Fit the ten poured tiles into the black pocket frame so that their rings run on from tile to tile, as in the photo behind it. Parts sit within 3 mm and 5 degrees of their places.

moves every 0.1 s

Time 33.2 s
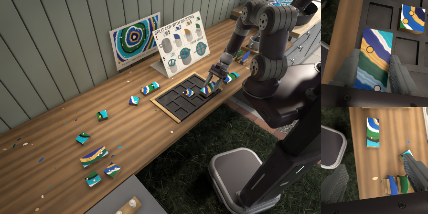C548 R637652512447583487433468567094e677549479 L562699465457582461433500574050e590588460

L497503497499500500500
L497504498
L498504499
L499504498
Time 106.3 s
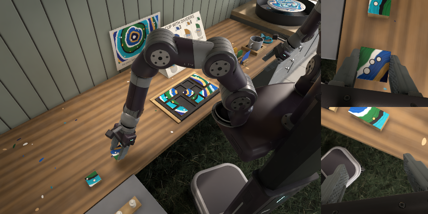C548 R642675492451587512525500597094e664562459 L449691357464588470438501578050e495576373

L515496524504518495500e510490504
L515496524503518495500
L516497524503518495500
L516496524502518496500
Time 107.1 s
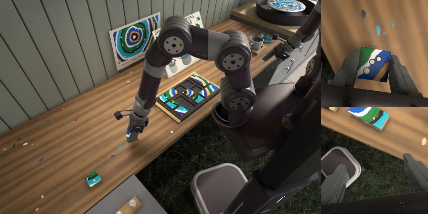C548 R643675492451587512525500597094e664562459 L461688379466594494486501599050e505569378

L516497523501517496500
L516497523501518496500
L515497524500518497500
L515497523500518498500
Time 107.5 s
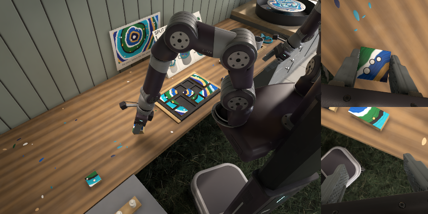C548 R643675492451587512525500597094e664562459 L467687389470595503512501599050e509567381

L515497523500518498500
L516497523500518498500
L515498523500518498500
L515498523500518498500
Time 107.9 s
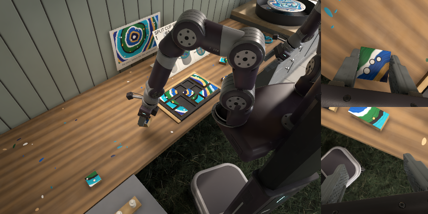C548 R643675492451587512525501597094e664562459 L474687399474596509538501592050e515567384

L515498523500517499500
L515498524500517499500e511501507
L515498524500518499500e508500507
L515498523501518499500e509500506
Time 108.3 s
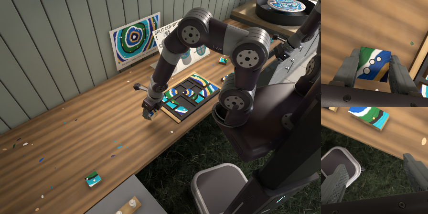C548 R643675492451587512525501597094e664562459 L480686409479597515561501579050e519568388

Re500501500 L515499523501518500500e512503505
L515499523501518500500
L516499523501518500500
L516499523501517500500
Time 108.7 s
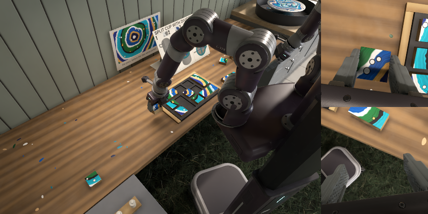C548 R643675492451587512525501597094e664562459 L487687420483596520580501560050e524569391

L515499523502517500500
L515499523502518500500
L515499523502518501500e507505505
L515500523503518501500e504504506
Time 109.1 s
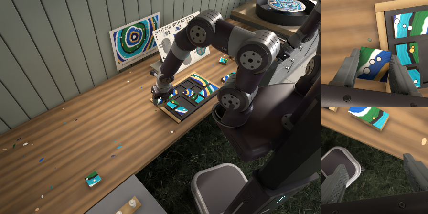C548 R643675492451587512525501597094e664562459 L492687428488596525591501541050e527571393

Re500500500 L515500523503518500500e506506505
Re500500501 L515500523503518500500e508508503
L516500523504518501500e506508503
L516500523504517500500
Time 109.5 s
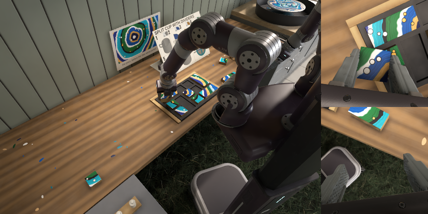C548 R643675492451587512525501597094e663562459 L500687440496595532599501512050e530574396

L516501522504517500500
L515501523504518500500
L516501523505518500500
L516501522505518499500e499509509
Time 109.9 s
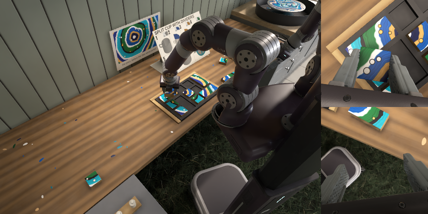C548 R643675492451587512525501597094e663562458 L506688450505593537599501485050e531578399

L516501522505518498500e496507513
R500499499 L516502523505517498500
L516502523506517498500
L516502522506518498500
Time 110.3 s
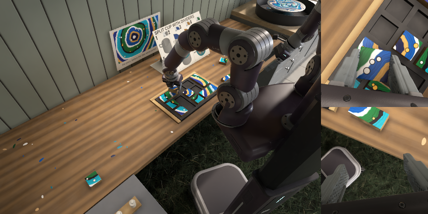C548 R643675492451587512525501597094e664562459 L513690460518590541592500460050e530581404

L517502521506518497500
L517502521506518497500
L516503521506517496500
L515505520505516496500
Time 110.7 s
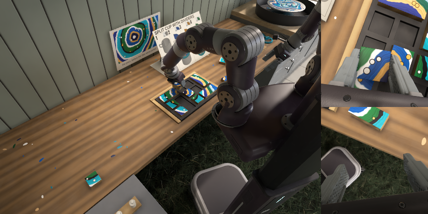C548 R643675492451586512525500597094e664562458 L520691470533585541578500438050e528588409

L513508517505514496500
L510511513504511497500
L507514508503507498500
L503512504
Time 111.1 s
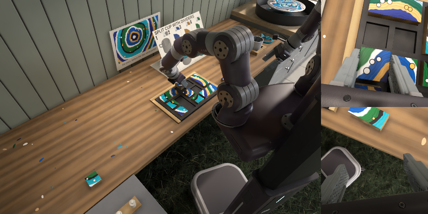C548 R643675492451587512525501597094e664562458 L524697475542582539568500427050e526596415

L501509501501501500500
L500506499
L499503499
hold
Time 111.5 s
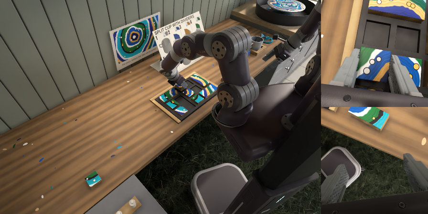C548 R643675492451586512525501597094e664562458 L524699475542582539568500426050e525598416

L500500499
hold
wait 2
L499501499499500499500
L499503498
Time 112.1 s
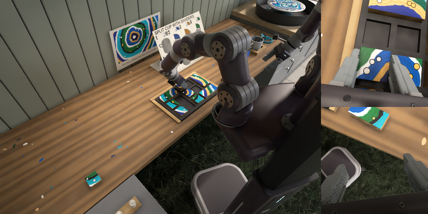C548 R643675492451586512525501597094e664562458 L524700475543582538568499426050e525599416

L499504498
L500505498
L500505499
L500504500
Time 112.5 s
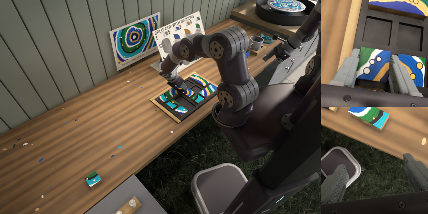C548 R643675492451586512525501597094e664562458 L524702475543582538568499426050e525601417

L500505499
L500504499
hold
hold
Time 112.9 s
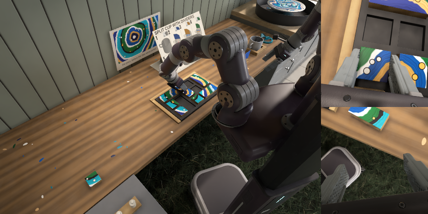C548 R643675492451586512525501597094e664562458 L524703475543582539568499426050e524602417

L500501499499500500510
L500501499499500500505
hold
hold
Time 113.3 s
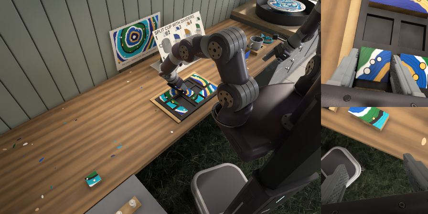C548 R643675492451587512525501597094e664562458 L524704475543582538568498426055e524602417

L501495498
L501483499
L498473496500499500500
L492471487500496500500
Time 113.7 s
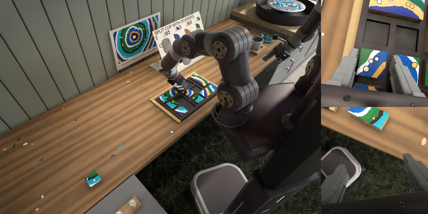C548 R643675492451586512525501597094e664562458 L523696474542582539569499428055e525597416

L484474477500493500500
L476480466500490500500
L471486459500487500513
L470490456500486500500
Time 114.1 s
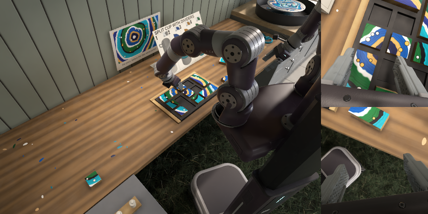C548 R643675492451586512525501597094e664562458 L513688459535582546580500440068e524587404

L469492455500487500500
L469494455499487500500
L469495456499486500500
L470495455499486500500
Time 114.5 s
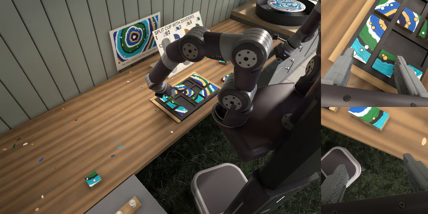C548 R643675492451586512525501597094e664562459 L500686440525582552591500458068e522583392

Re501500500 L469496455499486500500e488489478
L469497455499486500500e486491479
L469497455499486500500e490495477
L469498455499487500500e492498476
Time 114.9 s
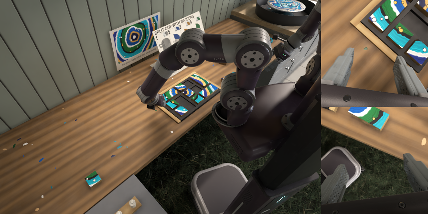C548 R643675492451586512525501597094e664562459 L487684422514582556597499478068e518580381

L469499454499487501500e492500477
L469499454499486501500e492501477
L469500454499486500500
L470501454499486500500
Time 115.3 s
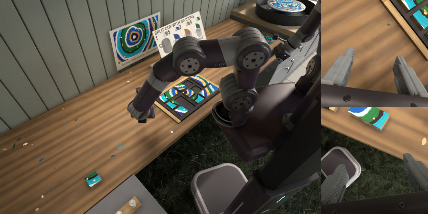C548 R643675492451586512525501597094e664562459 L474684402502582558600499498068e514580371

L469501454499486501500
L469501455499486501500
L469502455499486500500
L469503454499485500500
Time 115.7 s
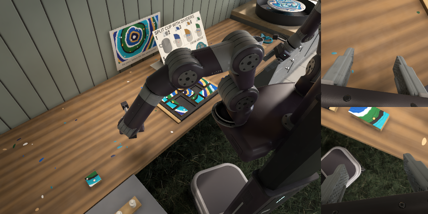C548 R643675492451586512525501597094e664562459 L463685386492582557599499516068e510583361

L469504453499485501500
L469504453499486501500
L470505454500486501500
L469506454500485501500
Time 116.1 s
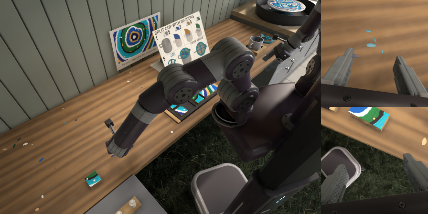C548 R642675492451586512525501597094e664562459 L448687364479582554592499538068e505589351

L469506453499485501500
L470507453499486501500
L470508453499486501500
L470510453499485501500
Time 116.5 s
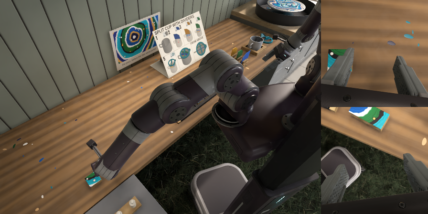C548 R642675492451586512525501597094e664562459 L435691344468582548583499556068e501597342

L472511456499486501500
L478512466499489501500
L485511477499492501500
L493507489
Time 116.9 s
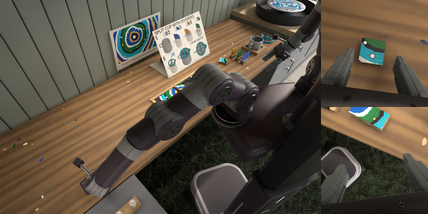C548 R642674492451587512525500597094e664562459 L427696332462582543575500567068e497607335

hold
L501500499
hold
hold
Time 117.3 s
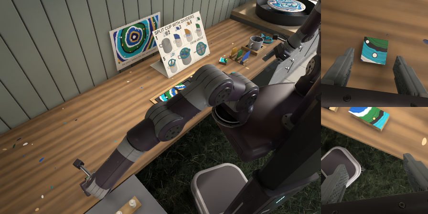C548 R642675492451587512525500597094e664562459 L427697331461582542574500567068e497608335

L495509506500500500500
L490518512
L490520513
L492516510
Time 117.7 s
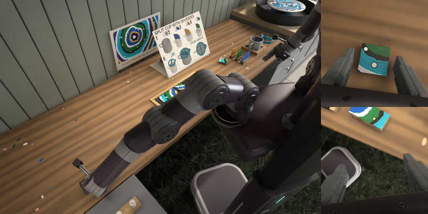C548 R642675492451587512525500597094e664562459 L423704335462582542574500567068e494614337

L496510506
L499504503500500500460
L500499501500500500460
L501497500500500500460
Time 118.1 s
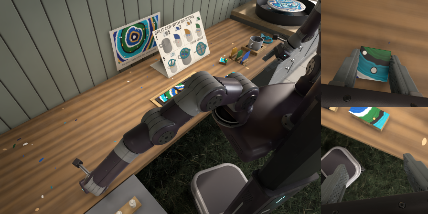C548 R642675492451587512525500597094e664562459 L422706337462583542574500567050e493617338

L501497500500500500490
L501498500500500500490
L501498500500500500490
hold
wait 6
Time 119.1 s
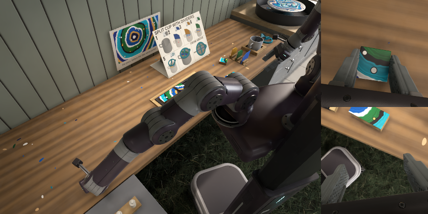C548 R642675492451587512525500597094e664562459 L422705337462583542574500567050e493616338

L501488500
L501477500
L502470501
L502466501500500500500
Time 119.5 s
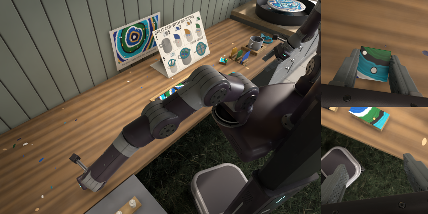C548 R642675492451587512525500597094e664562459 L422696337462583542574500568050e494609338

L501466500
L501471500
L501482500
hold
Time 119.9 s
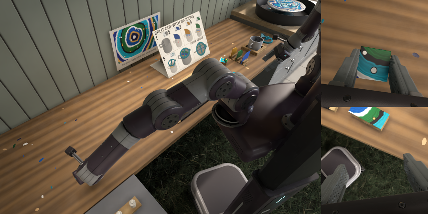C548 R642675492451587512525500597094e664562459 L422686337462583542574500567050e496600339

hold
hold
hold
hold
B501496500
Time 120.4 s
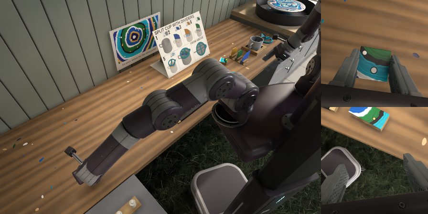C548 R642675492451587512525500597094e664562459 L422686337462583542574500567050e496600339

B504489500
B507481500
B509473500
B512466500
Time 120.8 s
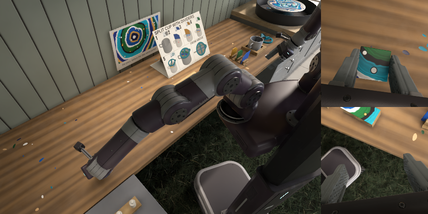C548 R649674497451587512525500597094e670562464 L428686341462583542574500567050e502600344

B515459499
B516453499
B518447499
B520443500
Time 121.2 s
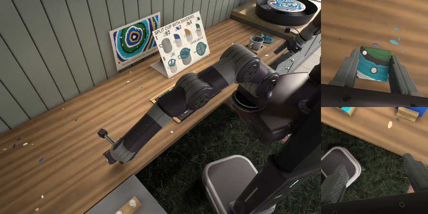C548 R668674512451587512525500597094e687562477 L447686357462583542574500567050e519600357

B521439500
B522436499
B523434499
B524433499
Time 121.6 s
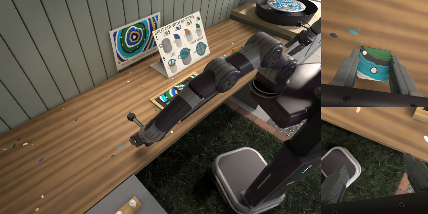C548 R692675530451587512525500597094e710562494 L471686375462583542574500567050e541600375

B523433499
B523434500
B522436500
B521440499
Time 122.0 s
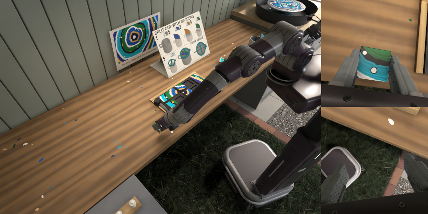C548 R716675548451586512525501597094e734562513 L495686394462583542574500567050e565600394

B520443499
B518448499
B516453500
B514460500
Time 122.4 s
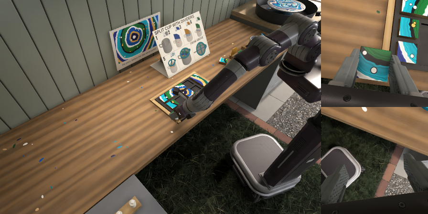C548 R735675562451586512525501597094e753562527 L513686409462583542574500567050e584600409

B512466500
B509474499
B507481500
B504489500
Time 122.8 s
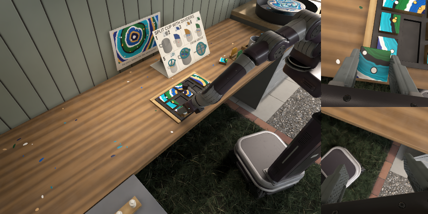C548 R744675569451586512525501597094e764562535 L522686416462583542574500567050e594600417

hold
hold
hold
hold
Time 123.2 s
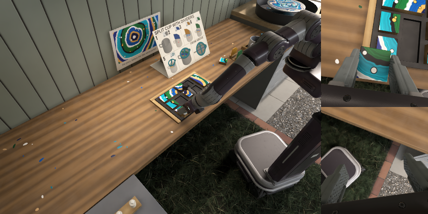C548 R743674569451587512525500597094e764562536 L522686415463583542574500567050e595600417

hold
hold
hold
hold
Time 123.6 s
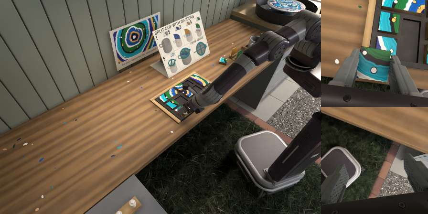C548 R744675569451587512525500597094e764562536 L522686416462583542574500567050e595600417

L503498506500495500500
L505497514500489500500
L508497520500485500500
L509497523500482500500
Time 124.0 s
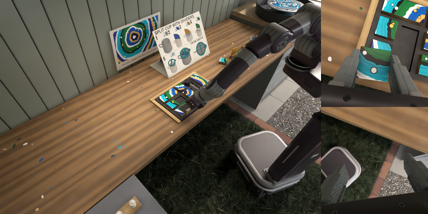C548 R743675569451587512525500597094e764562536 L524686422455583534561500579050e598595422

L509497524501481500500
L509498524501481500500
L510499524500481500500
L510499524500481500500
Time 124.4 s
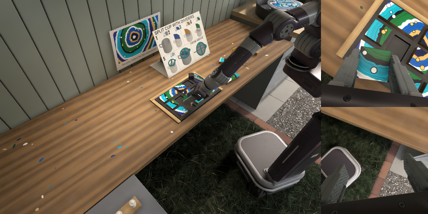C548 R743675569451587512525500597094e764562536 L527685432447582520536500593050e603588432

L510499524500481500500
L510500523500481500500
L510501523501481500500
L510502523501481500500
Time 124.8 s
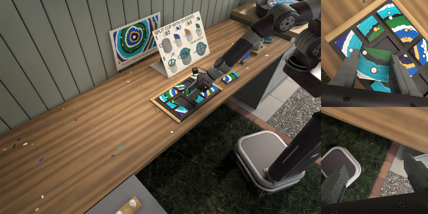C548 R744675569451587512525500597094e764562536 L531686441444582506511500599050e609586443

L511502523500481500500
L511503523500481500500
L511503524500481500500
L511504524500481500500
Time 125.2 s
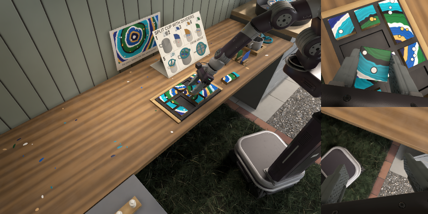C548 R744675569451587512525500597094e764562536 L536687453445582487478500598050e614587453

L511504523500481500500e500504523
L511505523501481500500e496504523
L511506523501481500500e495505524
L511506523500481500500e494507524
